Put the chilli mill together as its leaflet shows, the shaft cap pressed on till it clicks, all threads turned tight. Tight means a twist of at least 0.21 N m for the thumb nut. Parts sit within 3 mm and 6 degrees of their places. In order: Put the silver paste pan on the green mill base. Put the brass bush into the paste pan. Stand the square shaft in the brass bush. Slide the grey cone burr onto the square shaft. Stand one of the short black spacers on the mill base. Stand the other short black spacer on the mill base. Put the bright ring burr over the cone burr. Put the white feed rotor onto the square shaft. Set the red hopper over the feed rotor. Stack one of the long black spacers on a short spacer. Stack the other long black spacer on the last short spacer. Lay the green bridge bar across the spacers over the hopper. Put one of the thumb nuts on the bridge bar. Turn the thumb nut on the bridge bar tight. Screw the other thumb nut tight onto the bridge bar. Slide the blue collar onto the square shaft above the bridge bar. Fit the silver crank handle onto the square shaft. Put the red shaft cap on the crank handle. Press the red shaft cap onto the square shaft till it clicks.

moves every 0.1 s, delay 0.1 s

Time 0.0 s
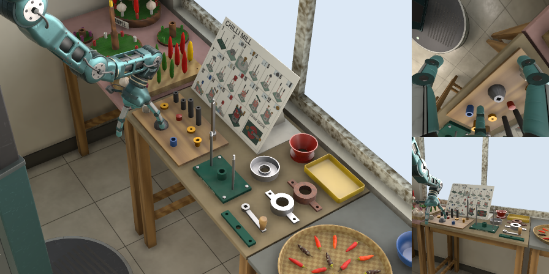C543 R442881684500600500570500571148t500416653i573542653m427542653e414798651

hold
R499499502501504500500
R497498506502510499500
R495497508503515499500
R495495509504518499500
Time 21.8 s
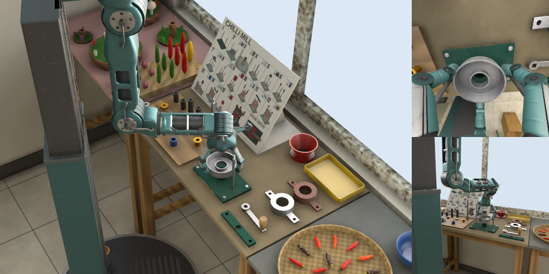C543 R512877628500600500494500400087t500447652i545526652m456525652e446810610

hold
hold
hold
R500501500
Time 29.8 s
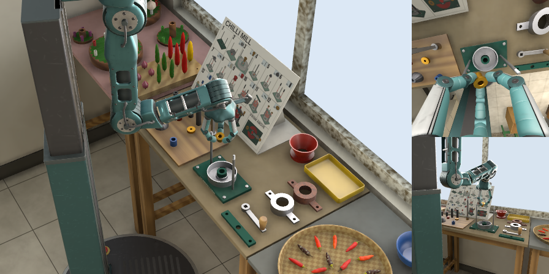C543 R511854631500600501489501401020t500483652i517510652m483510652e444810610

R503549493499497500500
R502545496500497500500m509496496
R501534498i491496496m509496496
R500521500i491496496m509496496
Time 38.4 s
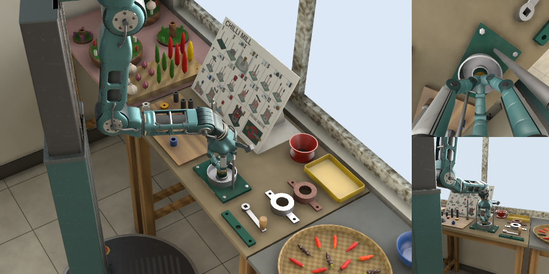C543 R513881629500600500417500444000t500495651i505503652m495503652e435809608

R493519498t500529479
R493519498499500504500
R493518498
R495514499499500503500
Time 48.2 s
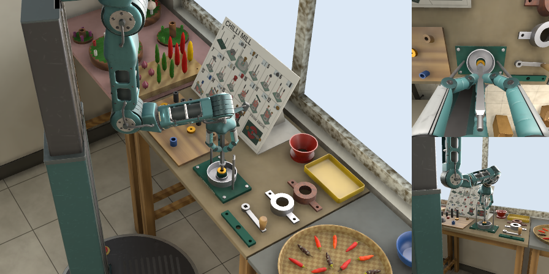C543 R512859628503600503506503400005t500488652i511506652m493504651e445810610

R500504500
R500504500500500500500
R500504500
R500504500
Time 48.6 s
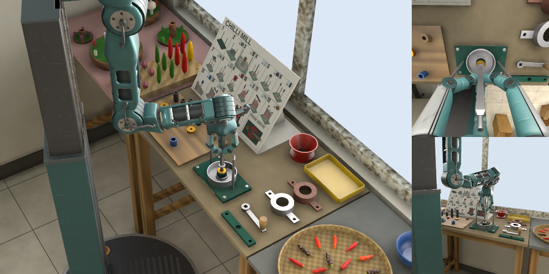C543 R512861628502600503506502400005t500488652i511506652m493504651e446810610

R500503500t500511495
hold
hold
hold
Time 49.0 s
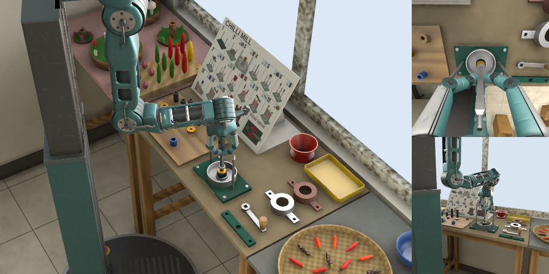C543 R512862628503600503506503400005t500488652i511506652m493504651e446810610

R500504499
R500508499
R499509500
R499506500
R500503500
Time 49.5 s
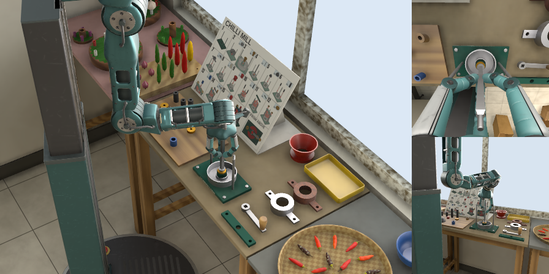C543 R512865628502600503506503400005t500488652i511506652m493504651e445810610

Rt500511494m505496497
hold
hold
R500500500t500507496i490495495m502498499
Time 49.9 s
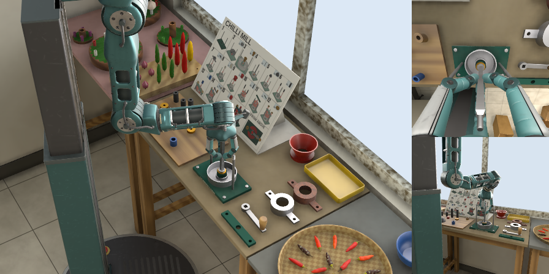C543 R512866628503600503506503400005t500488652i511506652m493504651e445810610

Rt500489503i507505503m485508505
Rt500461507i531518507m466519508
Rt500442504i552530504m447530504
Rt500447500i546527501m455526500
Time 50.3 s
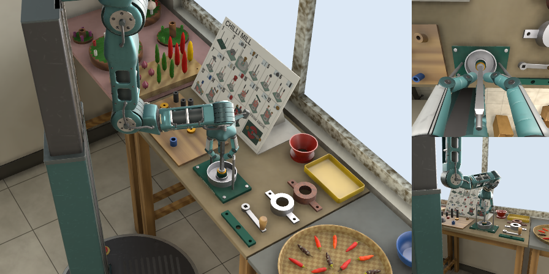C543 R512866628503600503506503400028t500476656i518511655m481511656e445810610

Rt500468496i532519496m469518496
Rt500481495i519511494m479512494
Rt500488496
hold
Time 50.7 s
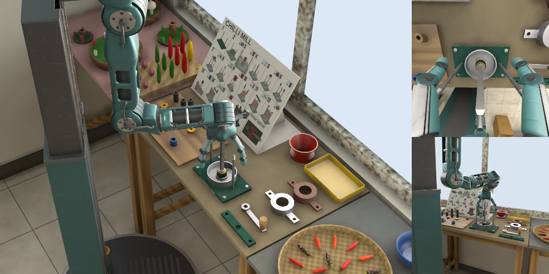C543 R512866628503600503506503400137t500422655i566538656m434538656e445810610

hold
hold
R498491502500495500500
R494484507499491501500t500505500i498499500m502499500
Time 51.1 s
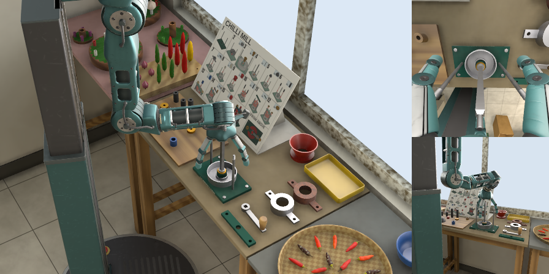C543 R512865628502600503506503400148t500414653i572542653m427542653e446810610

R485490521499491501500t500510500i493496500m507496500
R474501534499492501500t500512500i490494500m510494500
R467509541500494500500t500510499i491495499m509495499
R466512542500496500500t500508499i491495499m509495499
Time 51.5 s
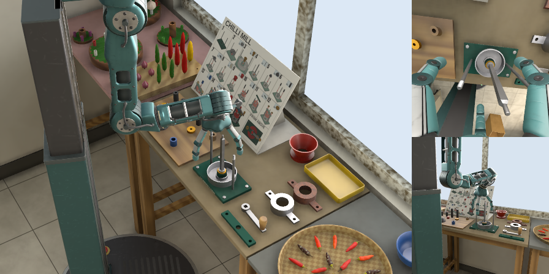C543 R506862636501600501518501402136t500424653i566538653m434538653e443810609

R467514542t500506500i491495500m509495500
R468514542501498501500t500505500i490494500m510494500
R468514541501497501500t500506500i489494500m510494500
R469514541t500507500i490494500m510494500
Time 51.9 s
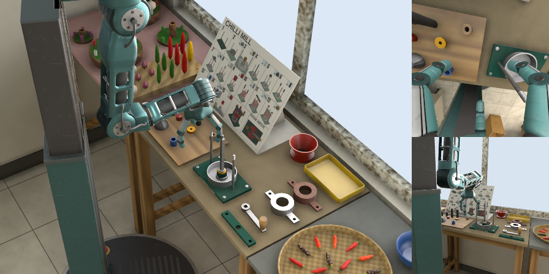C543 R492868654501600500523500403113t500433652i555532653m445532653e438809603

R469514541501498500500t500508500i490494500m510494500
R469513541501498500500t500508500i489494499m510494500
R469513540501498500500t500509500i490494495m510494496
R470513539501498501500t500509500i494497498m509495494
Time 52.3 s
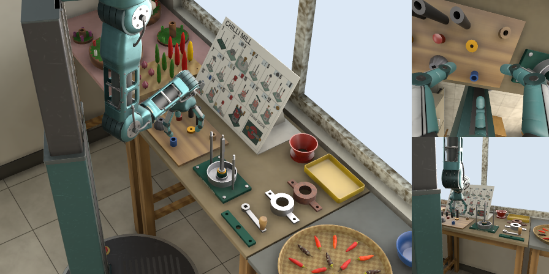C543 R477874673501600500527500404085t500443652i541524652m458524652e445810602

R472512537500498501500t500509500i496497495m504498496
R474511535500498501500t500511497i498499497m502499497
R477510530501498500500t500502500i497498499m502499499
R480508525t500503500i494496498m507496497
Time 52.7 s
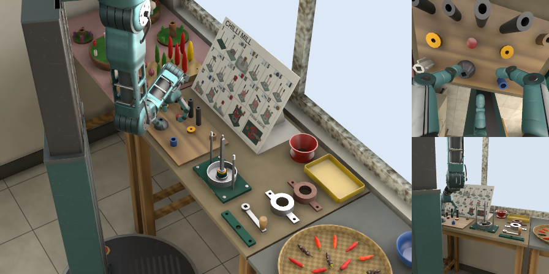C543 R467879686501600499529499404069t500453652i535520647m465520648e449810608

R485506519501499501500t500504497i499500500m501500500
R489504514t500507498i497498498m503498499
R495502507t500509498i494497498m505497499
Rt500499500i502501500m498501500
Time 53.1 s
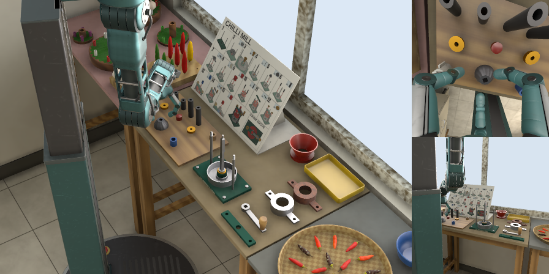C543 R460881695500600500531500405060t500459649i532518646m468518646e451810615

R500500500t500501499i499499499m501499499
Rt500504498i497498498m504498498
Rt500509498i491495497m509495497
R501501500500505500500t500498499i504502501m497502501
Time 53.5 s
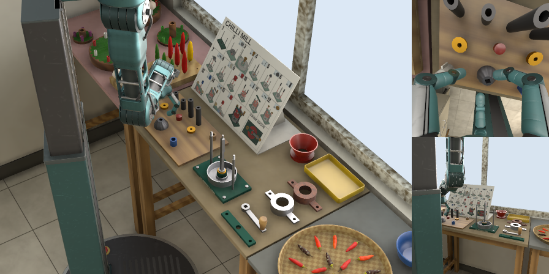C543 R459882696500600500531500405054t500462648i529517645m470517645e451810615

R502503500500511500500t500495499i508505503m492505503
R503504500500515500500m491505503
R503505501500517500500
R503508501500517500500
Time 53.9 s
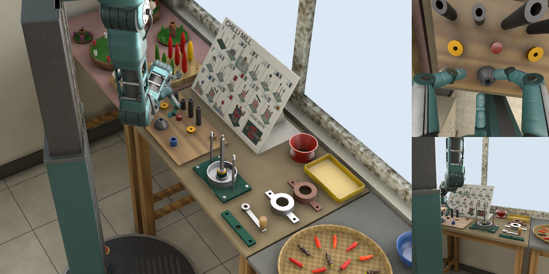C543 R460883696500600500518500402060t500461647i533519646m467519646e451810615

R502511501500515500500
R502516500500510500500
R501518500
R500514500
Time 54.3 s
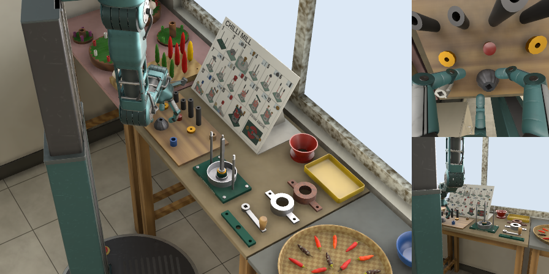C543 R461887696500600500497500400062t500461647i534520647m466520647e451810616

R500507500t500502497i498499496m502499496
R500503500t500507493i493496490m507496490
R500503500t500512490i490494490m510494490
Ri501500501m499501502
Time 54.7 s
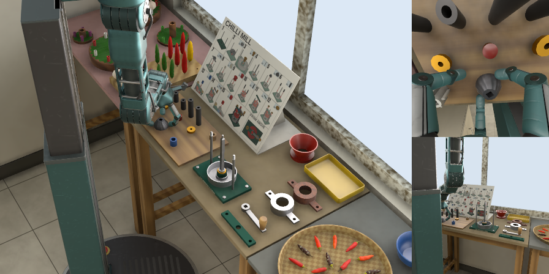C543 R461891696500600500496500400058t500463644i532519643m468519643e451810617

hold
R500500500t500502499
Rt500502500
Rt500499504i489494496m510494496
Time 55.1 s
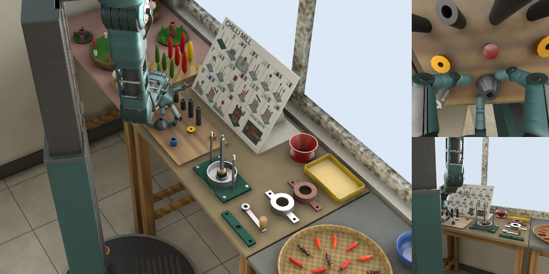C543 R461892696500600500496500400053t500473636i533519643m467519644e451810617

Rt500503502i479488489m520488490
Rt500509498i473484484m527484484
Rm526485486
hold
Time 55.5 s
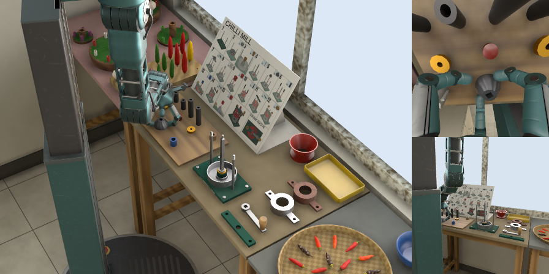C543 R461892696500600500496500400047t500476638i531518642m469518643e451810617

Rt500501500i475486486
Rt500497502i478488488m521488489
Rt500496503i480488490m520488491
Rt500499501i476486487m524486488
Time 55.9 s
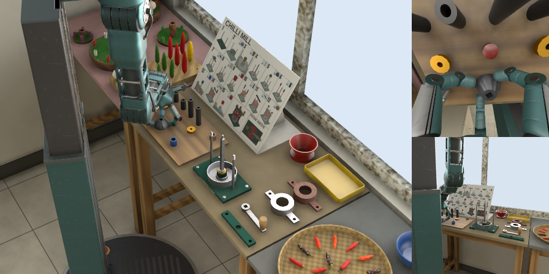C543 R461892696500600500496500400043t500481636i531518642m469518643e451810617

Rt500502499i475486486m524486487
hold
Rm525486487
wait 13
R501482498
R504464495500501500500
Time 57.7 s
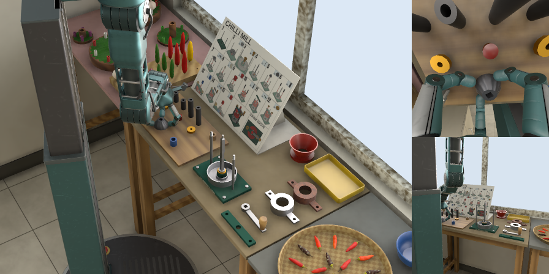C543 R461892696500600500496500400043t500482636i531518642m469518643e451810617

R510453489500503500500
R516453481500505500500
R522456474500506500500
R526461470499508500500
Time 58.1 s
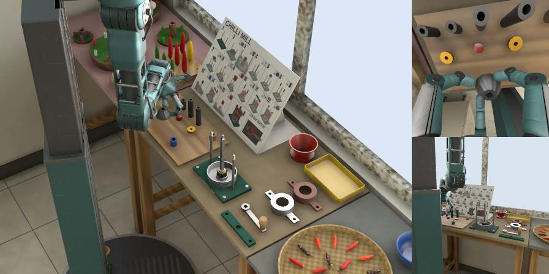C543 R465875691500600501492501400043t500482636i531518642m469518643e450810609

R529466466499509500500
R532470464499509499500
R533475462499509499500
R534477460499510500500
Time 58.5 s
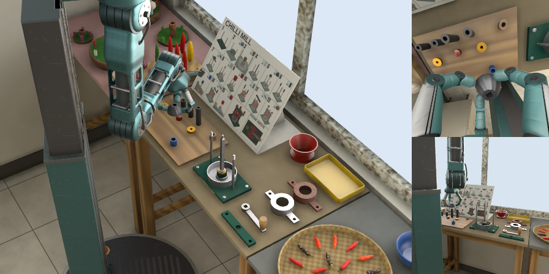C543 R477860678500600501481501402043t500482636i531518642m469518643e445809600

R535479459500511500500
R536480460500511500500
R536482460499510500500
R536482459499510499500
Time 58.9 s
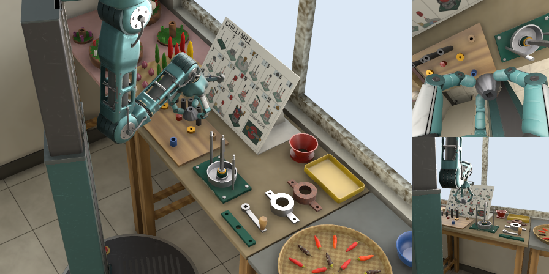C543 R493850659499600501464501407043t500482636i531518642m469518643e438809601

R536483459499510499500
R536484459499511500500
R536487460499510500500
R532491464499509500500
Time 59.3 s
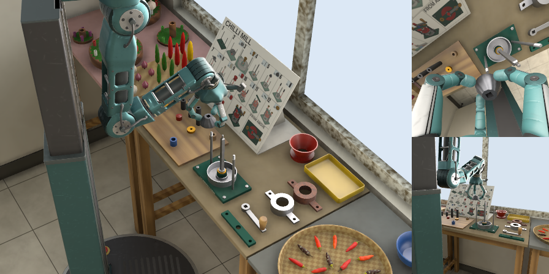C543 R506844644500600501452501412043t500482636i531518642m469518643e439809606

R522500475499506500500
R512507487499503500500
R504507496
R501502499
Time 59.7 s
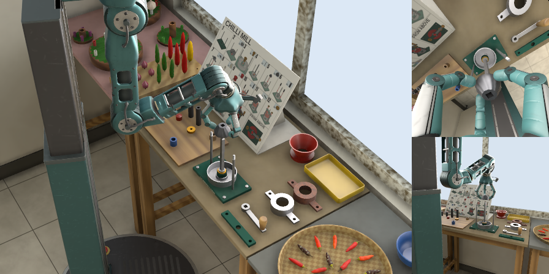C543 R515843633499600501445501417043t500482636i531518642m470518643e444810610

R500500500
hold
hold
hold
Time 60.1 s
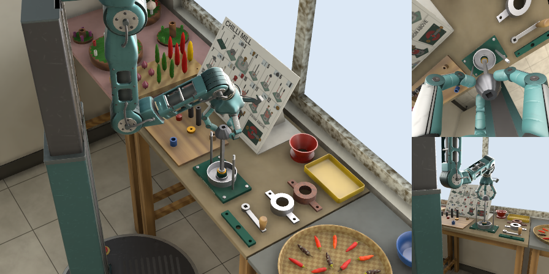C543 R516844632500600500445500417043t500482636i531518642m470518643e444810610

hold
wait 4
R499500500500499500500
R498501500500497501500
R498503500500497501500
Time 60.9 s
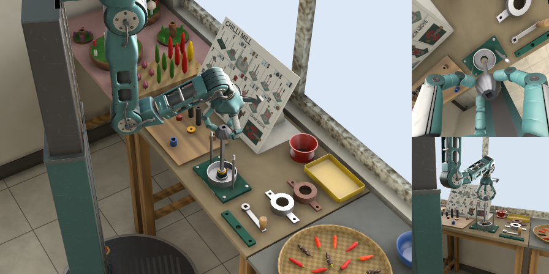C543 R515844632500600501445500417043t500482636i531518642m470518643e444810610

R499504500
R499505500
R500505500
R500505500
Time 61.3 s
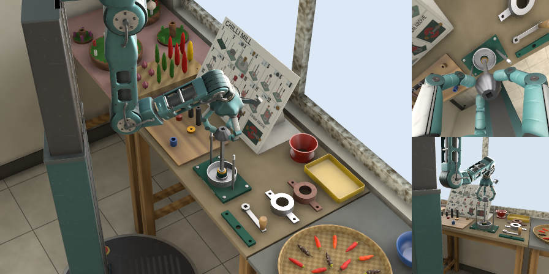C543 R515846632499600501447500415043t500482636i531518642m470518643e444810610

R500505500
R500505500
R500504500
R499504500
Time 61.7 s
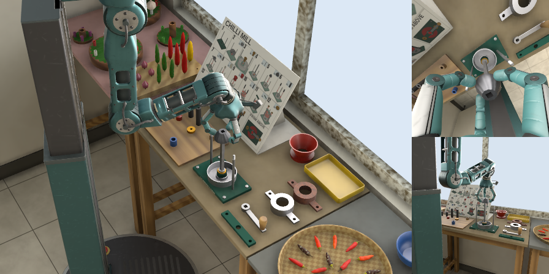C543 R515849632499600501447500415043t500482636i531518642m470518643e443810609

R499505500
hold
R500501500
hold
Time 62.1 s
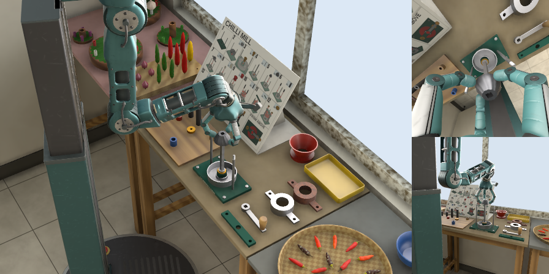C543 R515851632499600501447500415043t500482636i531518642m470518643e442810609

hold
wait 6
R500503500500498500500
R499507500499497501500
R499512500496496502500
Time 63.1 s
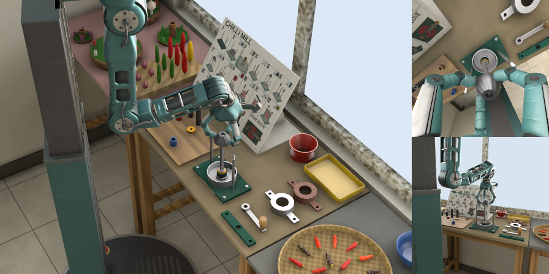C543 R515852632499600501449500414043t500482636i531518642m470518643e442810609

R500516501492495504500
R500519502490493505500
R500520502490493505500
R500521501489496505500
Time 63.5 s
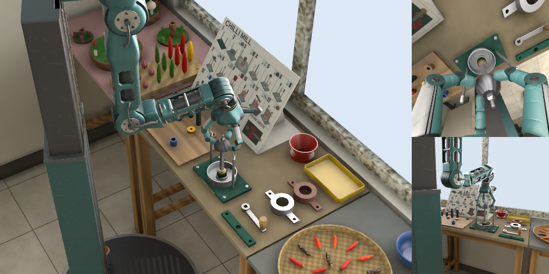C543 R514860633493599487457485411043t500482636i531518642m470517643e447810610

R500521501489499504500
R500521501489500504500
R500521501490500504500m524486486
R500520500493500503500
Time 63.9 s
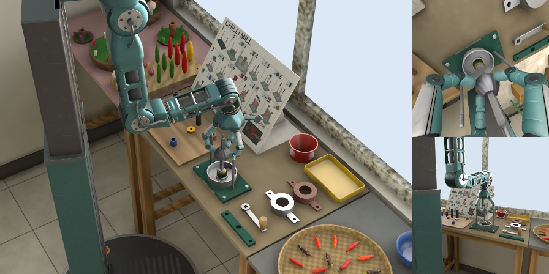C543 R514868632487596473460470413042t500482636i531518642m470517643e451810611

R501519500
R500518500
R500517500
R500515500
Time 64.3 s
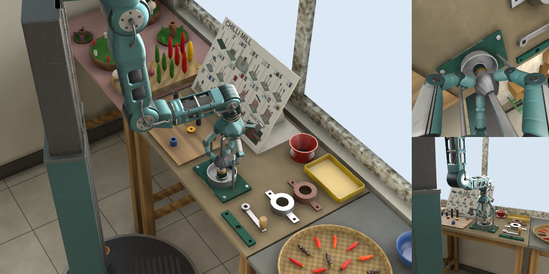C543 R514877632485594469460466415042t500482636i530518642m470517643e454810612

R501513501
R501511501
R501508501
R501505501
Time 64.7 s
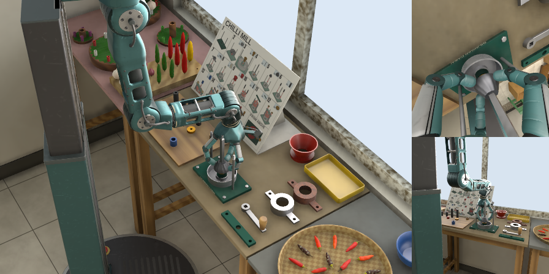C543 R514882632485594469460466415042t500482636i530518642m470517643e455810612

R501503501
R501502501
hold
hold
hold
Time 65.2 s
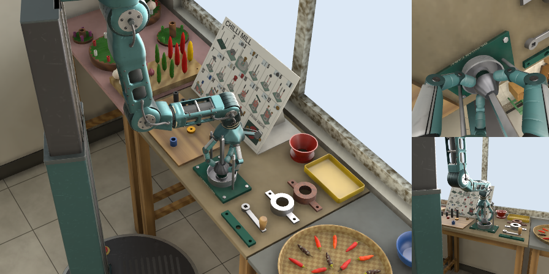C543 R514883632485594469460465415042t500482636i530518642m470517643e455810612

hold
R501500500500500500500
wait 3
R500500500500500500500
hold
hold
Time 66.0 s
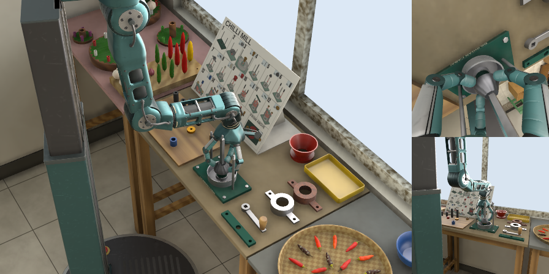C543 R514883632485594468460465415042t500482636i530518642m470517643e455810612

hold
Rm524486487
R500501500501500499500t500494505i483490495m517490495
R501501501t500482513i497498505m503499505
Rt500476515i507504510m493504509
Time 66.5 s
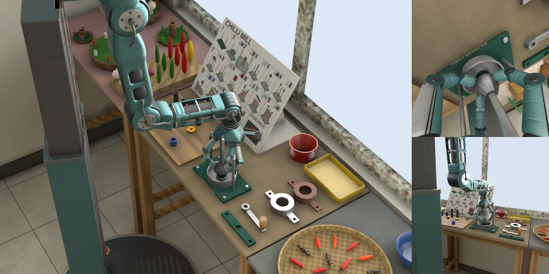C543 R514883632485594469460465415044t500479639i530517643m470517643e455810612

R500503500501500500500i509505509m491505509
Rt500483507i510506507m491505507
Rt500481505i504502502m496502502
Rt500479504m500500499
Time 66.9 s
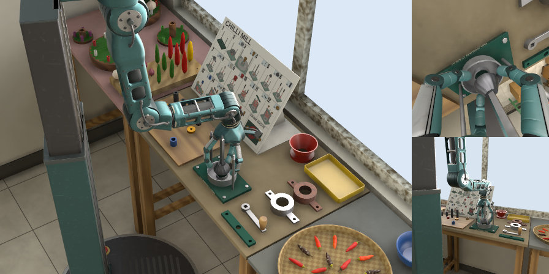C543 R515882632486594470460467415063t500472648i540523653m460523654e455810612

R500505501t500477503i498499499
Rt500474504
Rt500472504
Rt500470504
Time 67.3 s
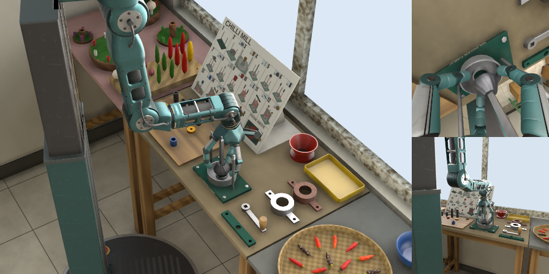C543 R514882631486594470460467415063t500470647i538522653m461522652e455810612

Rt500468505
Rt500466505
R502503505t500465505
R502498505t500463504
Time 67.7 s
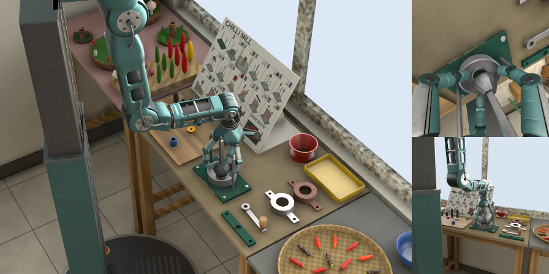C543 R514882631486594470460467415064t500467648i538522653m461522652e454810612

R502491506t500462503
R503477508t500463502
R505463510502499499500t500466500
R500456503503499499500t500499500
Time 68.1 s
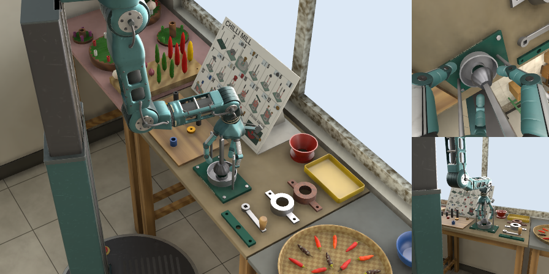C543 R515875632486594470460467415086t500434653i538522653m461522652e454810612

R498452498507500497500t500521501
R498457496512501495500t500524501
R499465496515501493500t500516500
R499474498514500493500t500508499
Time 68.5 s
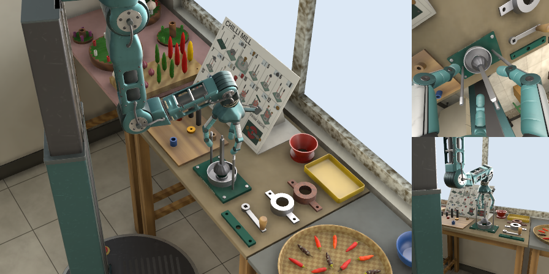C543 R514857632492598483458481411075t500451653i538522653m461522652e450810610

R500480499512500495500
R500487500509500497500
R500492500506500498500
R500496499
